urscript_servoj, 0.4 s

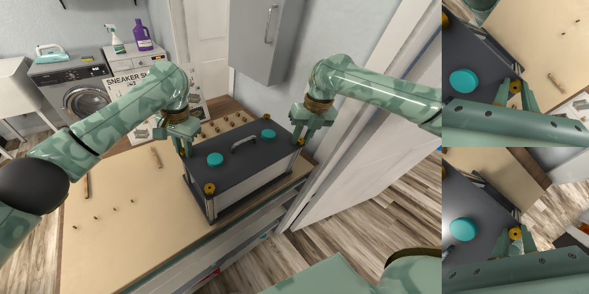R joints 78 74 -69 107 126 -117 94, 420 -408 1052, 0 0 -100, -40 -92 0, 24. L joints 82 -4 -68 67 117 -133 -112, 500 -45 1052, -1 1 -100, 72 69 0, 24. Torso joints 379. Base. Head -20 45. Camera 128 -28 1418, 67 -24 -70, -34 -94 0
servoj([1.3557, 1.3002, -1.2046, 1.8744, 2.1983, -2.0404, 1.6480]) # right
rq_move(199) # right
servoj([1.4260, -0.0617, -1.1834, 1.1618, 2.0475, -2.3289, -1.9605]) # left
rq_move(199) # left
set_torso([0.379])
set_base([0.000, 0.000, 0.0000])
set_head([-0.3509, 0.7790])

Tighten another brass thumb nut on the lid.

servoj([1.3546, 1.2992, -1.2044, 1.8726, 2.1971, -2.0397, 1.6429]) # right
rq_move(255) # right
servoj([1.4172, -0.0703, -1.1688, 1.1554, 2.0401, -2.3455, -2.0505]) # left
rq_move(255) # left
set_base([0.000, 0.000, -0.0003])
set_head([-0.3493, 0.7792])
